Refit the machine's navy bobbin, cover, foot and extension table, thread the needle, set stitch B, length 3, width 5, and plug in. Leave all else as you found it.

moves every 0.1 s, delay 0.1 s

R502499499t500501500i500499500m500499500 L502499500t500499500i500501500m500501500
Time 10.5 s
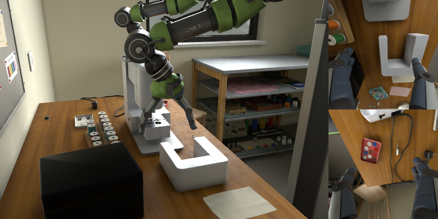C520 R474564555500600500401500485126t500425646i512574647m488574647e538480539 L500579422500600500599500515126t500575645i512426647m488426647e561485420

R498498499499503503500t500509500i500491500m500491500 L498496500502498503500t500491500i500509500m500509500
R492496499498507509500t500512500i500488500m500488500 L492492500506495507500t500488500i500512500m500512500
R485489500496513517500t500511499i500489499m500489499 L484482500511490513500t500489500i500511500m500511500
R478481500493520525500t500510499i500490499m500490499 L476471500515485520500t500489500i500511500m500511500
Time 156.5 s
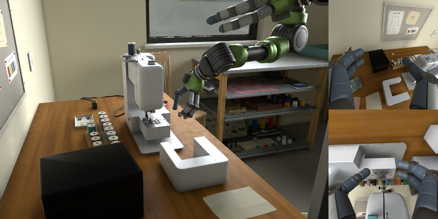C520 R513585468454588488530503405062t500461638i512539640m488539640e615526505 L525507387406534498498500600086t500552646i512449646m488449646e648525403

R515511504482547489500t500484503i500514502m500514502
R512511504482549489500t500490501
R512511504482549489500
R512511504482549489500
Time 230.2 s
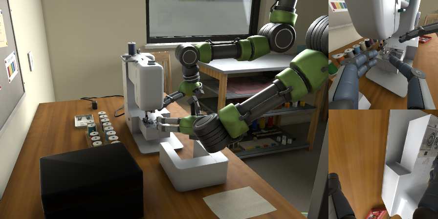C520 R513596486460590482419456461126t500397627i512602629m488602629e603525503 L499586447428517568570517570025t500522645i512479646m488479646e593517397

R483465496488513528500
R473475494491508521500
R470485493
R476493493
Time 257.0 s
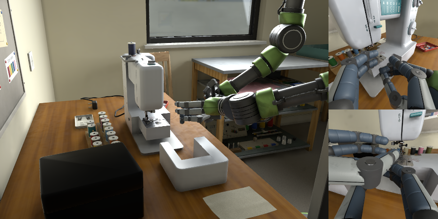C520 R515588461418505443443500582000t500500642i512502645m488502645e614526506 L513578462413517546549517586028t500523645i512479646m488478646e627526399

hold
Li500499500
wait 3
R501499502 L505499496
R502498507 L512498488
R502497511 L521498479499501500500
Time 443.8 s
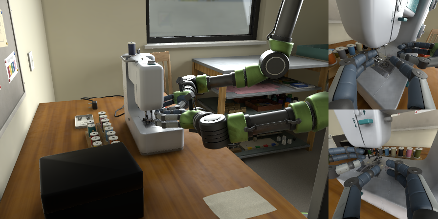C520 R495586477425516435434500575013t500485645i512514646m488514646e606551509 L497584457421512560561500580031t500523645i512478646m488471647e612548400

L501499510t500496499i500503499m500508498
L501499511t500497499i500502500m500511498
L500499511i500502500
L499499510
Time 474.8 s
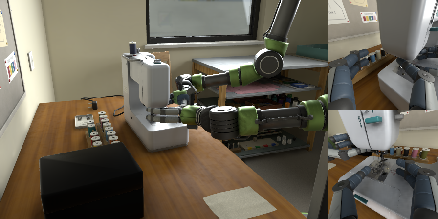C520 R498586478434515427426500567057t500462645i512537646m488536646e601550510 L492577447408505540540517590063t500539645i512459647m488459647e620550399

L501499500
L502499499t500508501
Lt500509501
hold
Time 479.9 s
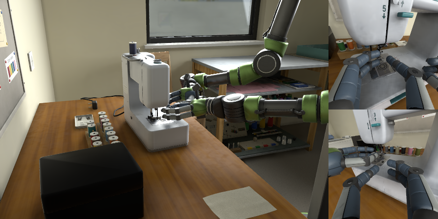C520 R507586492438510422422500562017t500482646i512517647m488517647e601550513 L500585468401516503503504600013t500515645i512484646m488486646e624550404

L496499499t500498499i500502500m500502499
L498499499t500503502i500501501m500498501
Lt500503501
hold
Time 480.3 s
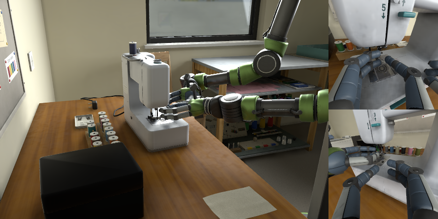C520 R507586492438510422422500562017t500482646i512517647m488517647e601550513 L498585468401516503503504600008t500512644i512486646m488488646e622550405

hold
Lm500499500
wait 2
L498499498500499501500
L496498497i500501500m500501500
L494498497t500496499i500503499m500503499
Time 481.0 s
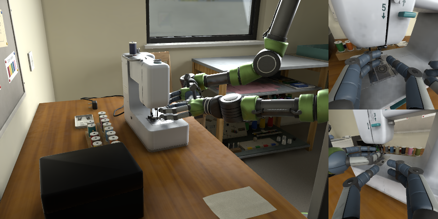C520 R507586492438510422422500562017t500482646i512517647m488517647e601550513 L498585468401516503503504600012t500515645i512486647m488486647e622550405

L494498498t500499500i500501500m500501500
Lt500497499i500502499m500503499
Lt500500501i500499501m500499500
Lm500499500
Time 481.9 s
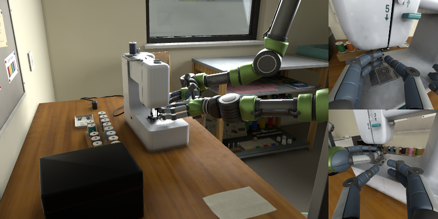C520 R507586492438510422422500562017t500482646i512517647m488517647e601550513 L497585467401515501502504600003t500510645i512489645m488490646e621550405

Li500502501m500503501
Lt500496500i500502501m500505500
Lt500497500i500503501
hold
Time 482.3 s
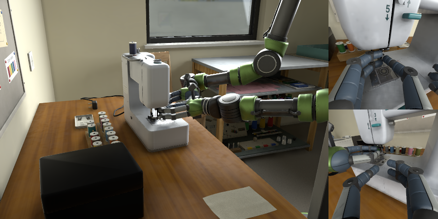C520 R507586492438510422422500562017t500482646i512517647m488517647e601550513 L497585467401515501502504600000t500507646i512490646m488493647e621550405

Lt500495500i500503501m500505500
Li500504501
hold
Li500505500
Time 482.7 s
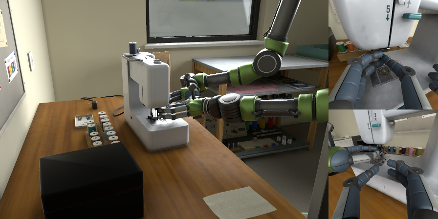C520 R507586492438510422422500562017t500482646i512517647m488517647e601550513 L497585467401515501502504600000t500504646i512491646m488495648e621550405

Li500505500
Li500506500
hold
Li500506499
R500500500 Li500507499
L496500503
L498499503
L502499503500502500500i500507499
L506499503500503500500t500495498i500505498m500505498
L506499503t500492496i500507496m500508496
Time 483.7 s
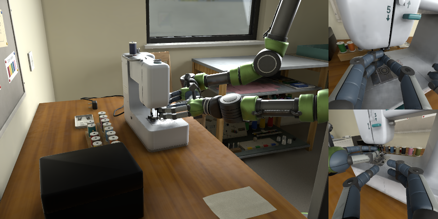C520 R507586492438510422422500562017t500482646i512517647m488517647e601550513 L497585467401515501502504600000t500504647i512492648m488496648e622550405

L505499501t500489494i500509495m500511495
hold
Lt500490495i500507497
hold
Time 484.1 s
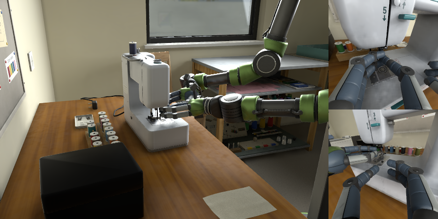C520 R507586492438510422422500562017t500482646i512517647m488517647e601550513 L498584468401515504504504600000t500502645i512495646m488497648e623550404

hold
hold
L505498500500502500500
L509497499500505499500
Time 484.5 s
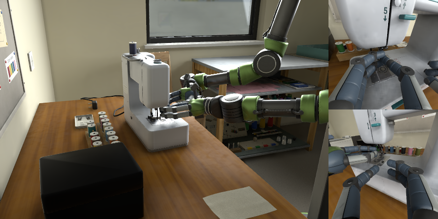C520 R507586492438510422422500562017t500482646i512517647m488517647e601550513 L499584468401515504504504600000t500502645i512495646m488497648e623550404

L512497499500507498500
L512497499500507498500
L509498499500505499500
hold
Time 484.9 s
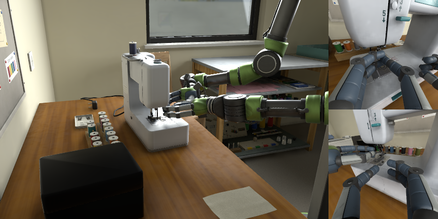C520 R507586492438510422422500562017t500482646i512517647m488517647e601550513 L502584468402517510511503599000t500502645i512495646m488497648e626551402

L503499499500502500500
hold
hold
hold
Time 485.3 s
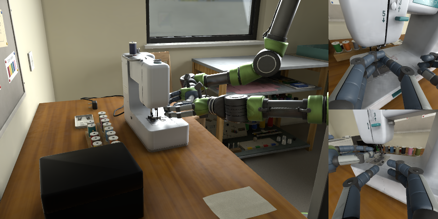C520 R507586492438510422422500562017t500482646i512517647m488517647e601550513 L502584468402517512513504599000t500502645i512495646m488497648e627551401

hold
R506499500 L504498500501501500500
R511498501499502500500 L506497500501503500500
R515497502 L508496500501504500500
R516496503499503501500 L509495500501505500500
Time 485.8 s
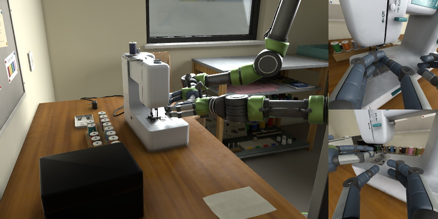C520 R508586492438510422422500562017t500482646i512517647m488517647e603550513 L503583468402517514514503599000t500502645i512495646m488497648e627551401

R517497503499503501500 L509495500501505500500
R517497503499503501500 L509495500501505500500
R517498500499504501500 L509495500501506500500
R517497498499504501500 L509493500501506500500
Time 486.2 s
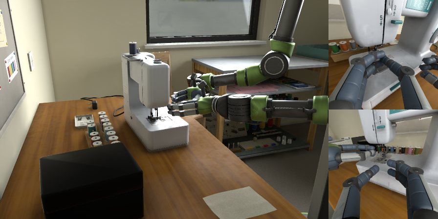C520 R513585493435509424424500565017t500482646i512517647m488517647e608551511 L506582468403517519520502598000t500502645i512495646m488497648e629551400

R518498495499505501500 L510491500501506500500
R518498495499505501500 L510491500501506500500
R518498494499506501500 L510491500501506500500
R518498494499505501500 L510491500501506500500
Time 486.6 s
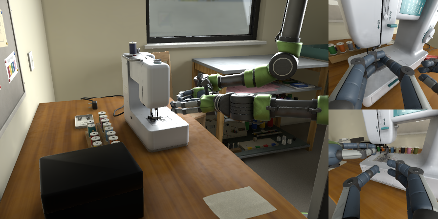C520 R518584493432508427427500568017t500482646i512517647m488517647e615551507 L508580469405517525526501597000t500502645i512495646m488497647e632551398

R515499493499505501500 L508490500501506500500t500503500i500500501m500499499
R511499492499504501500 L507490500501505500500i500500501
R508500491500504501500 L506491499500505500500i500501500
R507500490500503501500 L505491499500504500500t500500499m500501499
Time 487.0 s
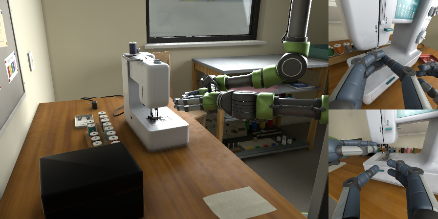C520 R522584490427506431431500573017t500482646i512517647m488517647e622551503 L511577469407517532532500595000t500505645i512495647m488496647e633551397

R507500490500503501500 L505491499500504500500
R507499490499503500500 L505491499500504500500t500498499i500502499m500502499
R507499490499503500500 L505491499500504500500
R506499490499503500500 L505492499500504500500i500502499
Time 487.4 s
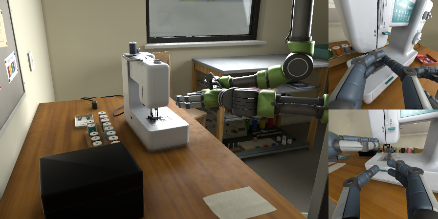C520 R524584487425506434434500575017t500482646i512517647m488517647e626551501 L512574469408518536536500593000t500505645i512496647m488496646e635551397

L504493499
hold
R502500498
L501499500
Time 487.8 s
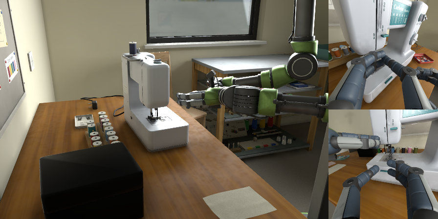C520 R525584485424505436436501576017t500482646i512517647m488517647e629550500 L513573469409518538539500592000t500505645i512496647m488496646e635551397

hold
hold
R501499500
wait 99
R496499504501498500500 L500503498500499500500
R491500509501496500500 L500507497500497500500t500500499i500500499m500500499
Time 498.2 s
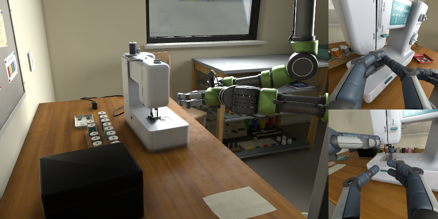C520 R525584485424505436436501576017t500482646i512517647m488517647e629550500 L513573469409518539539500592000t500505645i512496647m488496646e635551397

R487500513501495499500 L499510495500496500500t500507500i500493500m500493500
R485500515501494499500 L499511495500495500500t500505501i500496500m500495500
R485500516502494499500 L499511495500495500500t500512501i500488501m500488501
R484500515502494499500 L499512495500495500500t500505500i500495500m500495500
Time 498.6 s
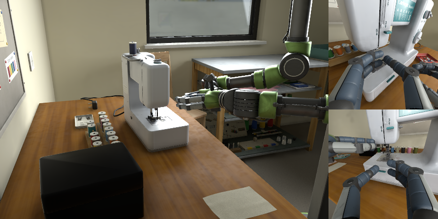C520 R521585489427507432432500573017t500482646i512517647m488517647e623551503 L512576467408518535535500594001t500510645i512491646m488491646e635551397

R483500509502494498500 L499511496500495501500t500509500i500491500m500491500
R480500503501494498500 L499511497500495501500t500503500i500496500m500497500
R477500499501495499500 L498510497500495501500t500505500i500495500m500495500
R476500497501495499500 L498511498500496501500t500504500i500496500m500496500
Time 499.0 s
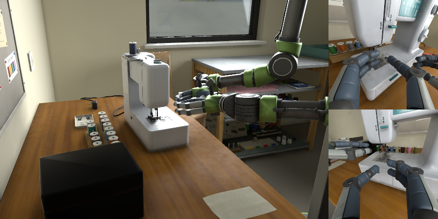C520 R516585492432509427427500568017t500482646i512517647m488517647e615551507 L512579466406517530530500595018t500518645i512483647m488483646e635551397

R476501496502495499500 L497510498501496501500
R476501495502495499500 L498510498501496501500i500497500m500497500
R476501495502495499500 L498510498501496501500t500501500
R478500496501496499500 L498510498500496501500i500499500
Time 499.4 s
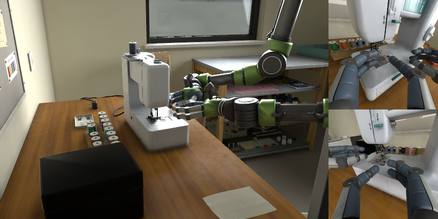C520 R508585491436511424423500564017t500482646i512517647m488517647e606550511 L511583465405516526526500597025t500522645i512479647m488479646e634551397

R484499497 L499507499
R491499498
hold
hold
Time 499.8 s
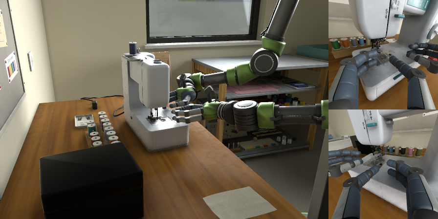C520 R503586490439512422421501562017t500482646i512517647m488517647e599549514 L510585465404515523523500597026t500522645i512479647m488479646e633551397

hold
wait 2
R503499501 L494501500500499499500t500498500i500502500m500501500
R505499502 L488502501t500495499i500504499m500504499
R507500503500500501500 L483502502500498498500t500499500i500501500m500501500
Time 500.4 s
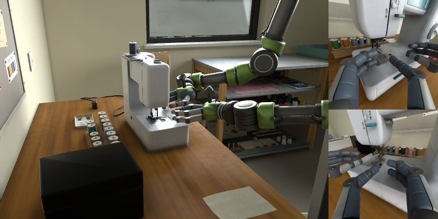C520 R503586490439512422422501562017t500482646i512517647m488517647e598549514 L510585465404516523523500597026t500522645i512479647m488479646e633551398

R508500503 L481502503t500497499i500503499m500503499
R508500503499499501500 L482502504t500499500i500502500m500502500
R507499502 L484501504t500498500m500501500
R505499501 L485500504t500499501m500501501
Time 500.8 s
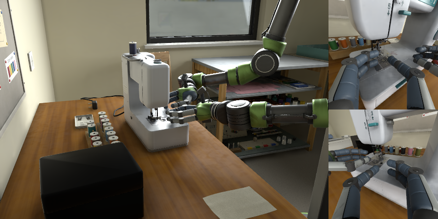C520 R504586491438511422422500562017t500482646i512517647m488517647e600549513 L505586466404517521521500598020t500519645i512482646m488481646e628551400

L486499504t500499500i500501500
R502499500 L488500504t500495498i500504499m500504499
L491499504t500496500i500504500m500505500
L494500504
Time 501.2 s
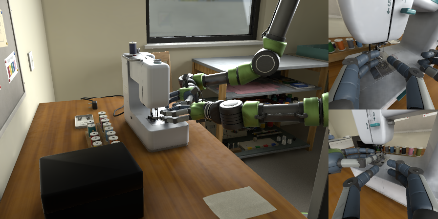C520 R506586491439511421421500561017t500482646i512517647m488517647e600549514 L499586468404517521521500598016t500516645i512484646m488483646e623550402

L496499504t500498502i500503501m500504501
L498499503t500497500i500504500m500505500
Lt500499500i500501500m500501500
Lt500495498i500503499m500504499
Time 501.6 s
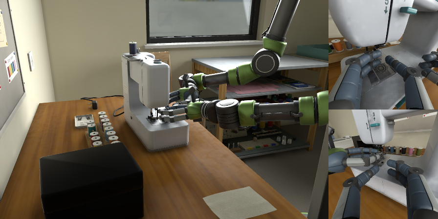C520 R506586491439511421421500561017t500482646i512517647m488517647e600549514 L497586469404517521521500598007t500512646i512488647m488488647e621550404

Lt500499500i500501500m500501500
L501499500t500496499i500503499m500504499
Lt500497501i500504501m500504500
Lm500504501
Lt500497501i500504501m500504501
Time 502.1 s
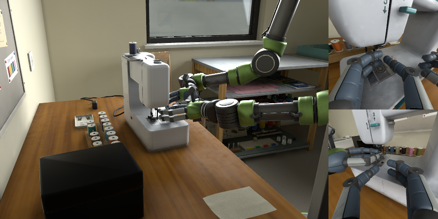C520 R506586491439511421421500561017t500482646i512517647m488517647e600549514 L497586469404517521521500598000t500508645i512491646m488492646e621550404

Lt500498499i500502499m500501499
Lt500494498i500505498m500504498
Lt500492496i500507497m500507497
L502499500t500492496
Lt500498499i500502499m500502499
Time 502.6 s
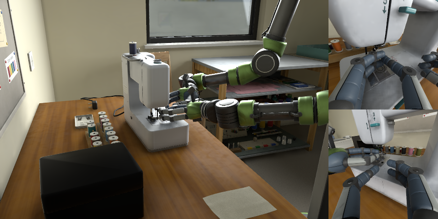C520 R506586491439511421421500561017t500482646i512517647m488517647e600549514 L497586469404517521521500598000t500504644i512496646m488496646e621550404

Li500501500
R503499500 L504498499
R506499501500501500500 L506497499
R509498502 L509496499
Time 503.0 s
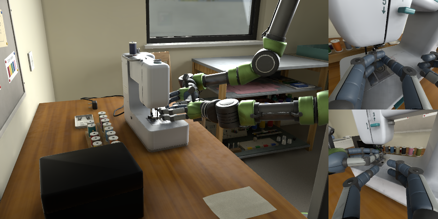C520 R506586492439511421421500561017t500482646i512517647m488517647e600549514 L498586469404517521521500598000t500504645i512495646m488496646e621550404

R510498502 L510495499i500502499
R511498503500501501500 L511495499
R510498503 L511495498
R509498502500501500500 L509496498t500497499i500503499m500503499
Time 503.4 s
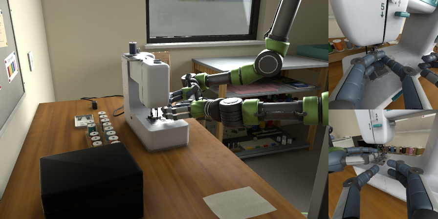C520 R509585492438510422422500562017t500482646i512517647m488517647e603550513 L501585469404517521521500598000t500504645i512496646m488496646e624551402

R506499501500501500500 L506497499t500494497i500505498m500506498
Lt500493497i500506498
Lt500493497
hold
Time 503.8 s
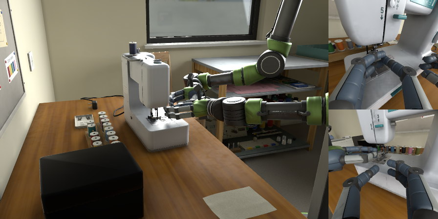C520 R510585493437510423422500563017t500482646i512517647m488517647e605550512 L502584469404517521521500598000t500504644i512497646m488497646e626551402

Lt500495498i500504498
Lm500504498
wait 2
R505498500500502500500 L504497499
R509498501500503501500 L507496499500501500500m500505498
R513498501499505501500 L509495500
R514498501499505501500 L510495500500502500500t500493497i500505498m500506498
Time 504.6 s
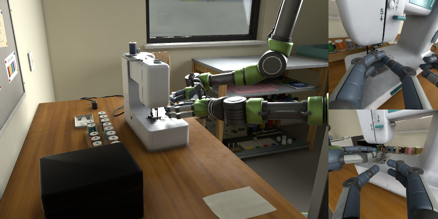C520 R512585493436510424424500564017t500482646i512517647m488517647e606551511 L503584469404518521522500598000t500504645i512496646m488496646e627551401

R514498501499506501500 L510494500500502500500
R514498501499505501500 L510495500500503500500
R514499499499505501500 L511494500i500506497m500506497
R515499497499504501500 L511493500500503500500t500493497
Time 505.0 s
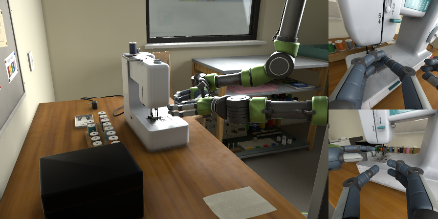C520 R516585494431509428427500569017t500482646i512517647m488517647e612551508 L506583469404518524524500597000t500503644i512496647m488497646e629551400

R515499495500504501500 L512492500499503500500
R515499495500503501500 L512491500500504500500
R515499494499503501500 L512491500
R515499494499503501500 L512491500500503501500
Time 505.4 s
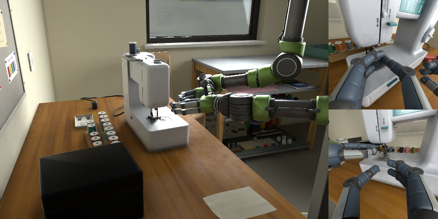C520 R519585493429508430430500571017t500482646i512517647m488517647e618551505 L508581469405518526526500596000t500503644i512494647m488496646e631551399

R513500492499503501500 L511491500500503501500
R510499492499503501500 L509491500500503501500
R508500490 L507491500500503501500
R506500490500502500500 L505492500500503500500
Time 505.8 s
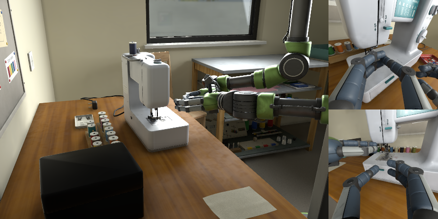C520 R523585490426507433433500574017t500482646i512517647m488517647e623551503 L512578470406518530530500595000t500503644i512496646m488496646e634551397

R506500490500502500500 L505492499
R506499490500503501500 L505492499500502500500
R506499490499503501500 L506492499500502500500
R506499490 L506492500500502500500
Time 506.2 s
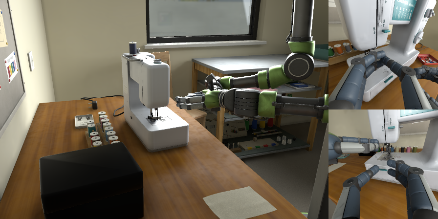C520 R525585488425506435435500576017t500482646i512517647m488517647e627551501 L513576470407518532532500595000t500503644i512496646m488496646e635551397

R505499493 L504494500500502500500
hold
R502500498
hold
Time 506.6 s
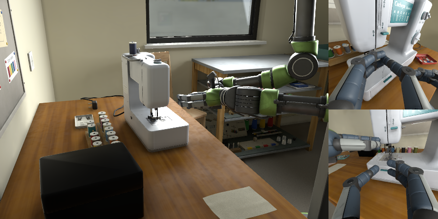C520 R526585485424505436436500577017t500482646i512517647m488517647e630550500 L514574470408518534534500594000t500503644i512496646m488496646e636551396

hold
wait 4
R499500493499501501500t500501500i500499500m500499500 L502498500
R497501487499501502500
R496502481498500502500t500504498i500497499m500497499 L502497500
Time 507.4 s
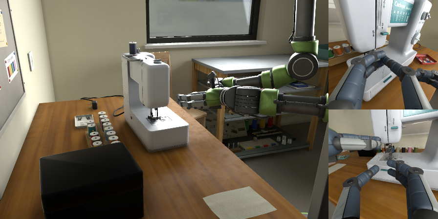C520 R526585485423505436436500577017t500483646i512516647m488516647e630550500 L514574470408518534534500594000t500503644i512496646m488496646e636551396

R495502480498500502500t500501500i500499500m500499500 L501496500500500501500
R493501480498500502500 L501496500
R492501482499500502500 L501496500
R490500483499500502500
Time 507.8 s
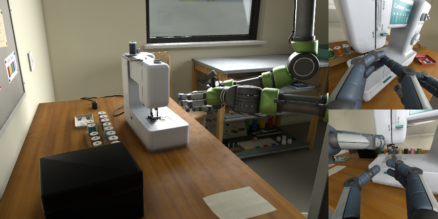C520 R524586479423502436436500577014t500484645i512515646m488515646e630550501 L514573470408517534534500594000t500503644i512496646m488496646e636551396

R490500485
R492500489
hold
hold
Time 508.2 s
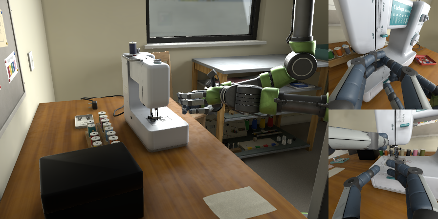C520 R521586475423501436436500577014t500484646i512515646m488515646e628551503 L514573470407517534534500594000t500503644i512496646m488496646e636551396

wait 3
L501499499
hold
hold
R498499498
R496499496t500501500
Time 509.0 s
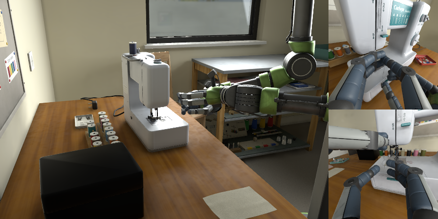C520 R520586474423500436436500577014t500484646i512515646m488515646e628551503 L514572470407517534534500594000t500503644i512496646m488496646e636551396

R494499494t500504498i500497499m500497499
R493499494t500502500i500497500m500497500
R494499494t500505498i500496499m500496499
R495499495t500511496i500492497m500492497
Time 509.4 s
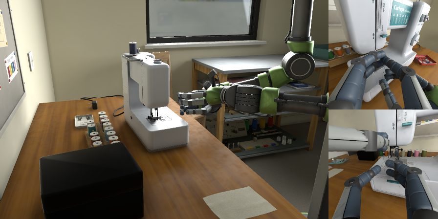C520 R518586472423500436436500577009t500486645i512513646m488513646e627551504 L514572470407517534534500594000t500503644i512496646m488496646e636551396

Rt500502499i500498499m500498499
Rt500504499i500496499m500496499
Rt500500501i500499500m500499500
Rt500503499i500497499m500497499
Rt500509495i500492497m500492497
